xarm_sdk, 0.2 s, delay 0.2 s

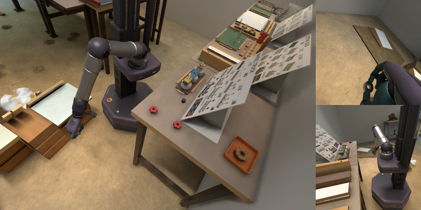R 216 -540 441, 0 0 -100, 51 -86 0, 11, tips 18 29 106, 18 64 108, 6 45 65, -10 43 57, -22 41 53. Base. Camera 794 -542 1412, -40 48 -78, 61 77 17
arm.set_servo_cartesian([216.3, -539.5, 440.9, -179.9, 0.0, 30.4])
arm.set_gripper_position(93)
arm.move_thumb(17.9, 29.0, 106.3)
arm.move_index(17.9, 64.0, 107.7)
arm.move_middle(6.3, 45.0, 64.7)
arm.move_ring(-9.7, 42.6, 57.1)
arm.move_little(-21.7, 40.8, 52.5)
base.move(0.0, 0.0, 0.0)

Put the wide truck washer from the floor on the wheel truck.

arm.set_servo_cartesian([216.3, -539.1, 485.3, -179.9, 0.0, 30.5])
arm.set_gripper_position(0)
arm.move_thumb(18.1, 31.1, 105.1)
arm.move_index(18.7, 59.5, 105.7)
arm.move_middle(6.3, 44.2, 65.4)
arm.move_ring(-9.8, 42.8, 57.0)
arm.move_little(-21.4, 40.8, 52.5)
